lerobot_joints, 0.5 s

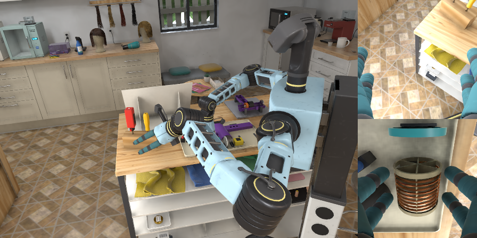R joints 84 45 -103 107 -99 75 116, 440 -161 45, 0 0 -100, -61 79 0, 63, tips 19 -40 131, 19 39 131, -19 40 131, -19 -40 131. L joints 77 99 -61 139 -99 51 -60, 463 277 315, 75 -25 -61, -32 -95 0, 112, tips 19 66 131, 19 -66 131, -19 -66 131, -19 66 131. Torso joints 687. Base. Camera 3 915 793, 43 -77 -46, -89 -46 -6
{"right_j1.pos": 84.5, "right_j2.pos": 45.0, "right_j3.pos": -102.9, "right_j4.pos": 106.7, "right_j5.pos": -98.8, "right_j6.pos": 75.0, "right_j7.pos": 115.7, "right_grip.pos": 57, "right_thumb_x.pos": 18.6, "right_thumb_y.pos": -40.0, "right_thumb_z.pos": 131.0, "right_index_x.pos": 18.6, "right_index_y.pos": 39.5, "right_index_z.pos": 131.5, "right_middle_x.pos": -18.6, "right_middle_y.pos": 40.3, "right_middle_z.pos": 131.3, "right_ring_x.pos": -18.6, "right_ring_y.pos": -40.1, "right_ring_z.pos": 130.8, "left_j1.pos": 77.4, "left_j2.pos": 99.5, "left_j3.pos": -60.6, "left_j4.pos": 139.5, "left_j5.pos": -99.3, "left_j6.pos": 51.5, "left_j7.pos": -60.1, "left_grip.pos": 100, "left_thumb_x.pos": 18.6, "left_thumb_y.pos": 66.0, "left_thumb_z.pos": 131.1, "left_index_x.pos": 18.6, "left_index_y.pos": -66.1, "left_index_z.pos": 131.0, "left_middle_x.pos": -18.6, "left_middle_y.pos": -66.1, "left_middle_z.pos": 131.0, "left_ring_x.pos": -18.6, "left_ring_y.pos": 66.1, "left_ring_z.pos": 131.0, "t1.pos": 687.3, "forward.pos": 0.0, "left.pos": 0.0, "turn_left.pos": 0.0}

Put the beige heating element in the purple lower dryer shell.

{"right_j1.pos": 84.3, "right_j2.pos": 45.0, "right_j3.pos": -103.0, "right_j4.pos": 106.8, "right_j5.pos": -99.0, "right_j6.pos": 74.9, "right_j7.pos": 115.8, "right_grip.pos": 33, "right_thumb_x.pos": 18.6, "right_thumb_y.pos": -28.9, "right_thumb_z.pos": 131.1, "right_index_x.pos": 18.6, "right_index_y.pos": 28.6, "right_index_z.pos": 130.6, "right_middle_x.pos": -18.6, "right_middle_y.pos": 29.5, "right_middle_z.pos": 130.9, "right_ring_x.pos": -18.6, "right_ring_y.pos": -29.7, "right_ring_z.pos": 130.9, "left_j1.pos": 77.4, "left_j2.pos": 99.5, "left_j3.pos": -60.6, "left_j4.pos": 139.5, "left_j5.pos": -99.3, "left_j6.pos": 51.4, "left_j7.pos": -60.1, "left_grip.pos": 100, "left_thumb_x.pos": 18.6, "left_thumb_y.pos": 66.1, "left_thumb_z.pos": 131.0, "left_index_x.pos": 18.6, "left_index_y.pos": -66.1, "left_index_z.pos": 131.0, "left_middle_x.pos": -18.6, "left_middle_y.pos": -66.1, "left_middle_z.pos": 131.0, "left_ring_x.pos": -18.6, "left_ring_y.pos": 66.2, "left_ring_z.pos": 131.0, "t1.pos": 687.3, "forward.pos": 0.0, "left.pos": 0.0, "turn_left.pos": 0.0}
